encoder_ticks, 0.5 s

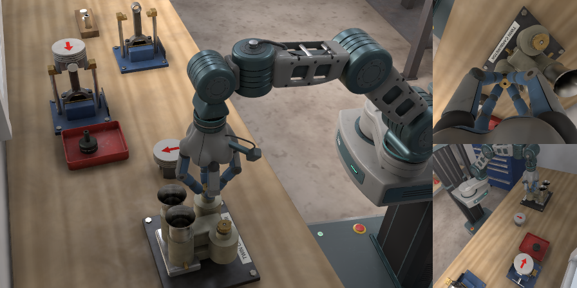R joints -76 67 39 55 1 87 7, 577 234 134, 0 0 -100, 100 2 0, 18, tips 0 -19 157, 19 0 157, 0 19 157, -18 0 157. Torso joints 531. Camera 712 951 875, -15 -74 -65, -98 18 3
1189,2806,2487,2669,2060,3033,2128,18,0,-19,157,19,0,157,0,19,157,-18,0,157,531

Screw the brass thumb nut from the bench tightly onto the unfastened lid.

1156,2795,2548,2575,2357,3067,2599,3,0,-4,149,-4,0,144,1,-6,143,3,0,144,534
